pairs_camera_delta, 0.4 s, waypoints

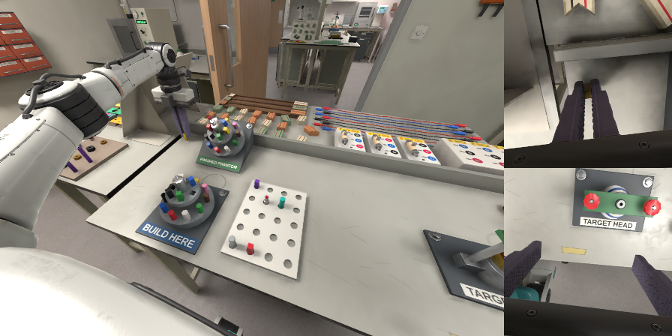R 399 97 156, 0 73 68, 93 25 -27, 128. L -262 -136 661, 0 73 68, 96 19 -20, 10. Base. Head 21 43. Camera 380, 0 -73 -68

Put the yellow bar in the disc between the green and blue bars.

L: position x=+7 y=-13 z=-31 rotation rx=+0.0 ry=+4.2 rz=+3.8 grip=-10 | base forward=+0 left=+0 turn_left=+0.0
